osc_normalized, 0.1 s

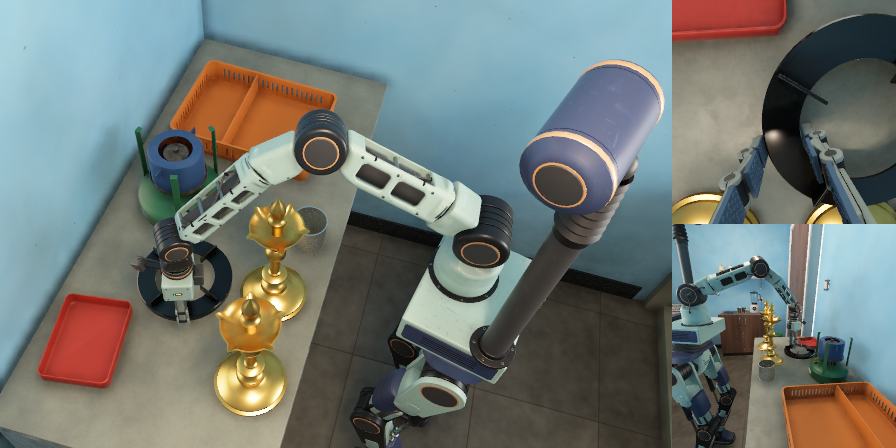R 551 276 58, 1 0 -100, 55 -84 1, 43. Base. Camera 50 813 1417, 19 -55 -81, -89 -45 10

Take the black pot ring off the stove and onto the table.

[0.000, 0.000, -0.056, 0.000, 0.000, 0.000, 0.51, 0.000, 0.000, 0.000]
